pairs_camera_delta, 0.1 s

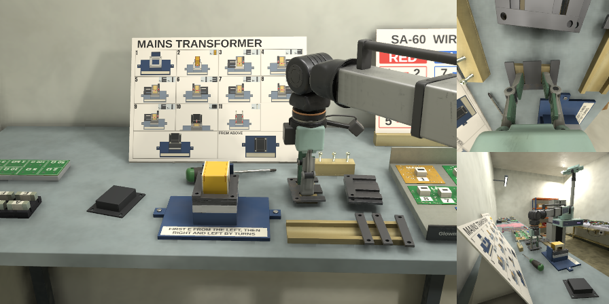R 156 62 1008, 2 91 41, 2 41 -91, 35. Base. Camera 505, -2 -91 -41

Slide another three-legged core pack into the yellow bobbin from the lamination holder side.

position x=+0 y=+2 z=+1 | base forward=+0 left=+0 turn_left=+0.0
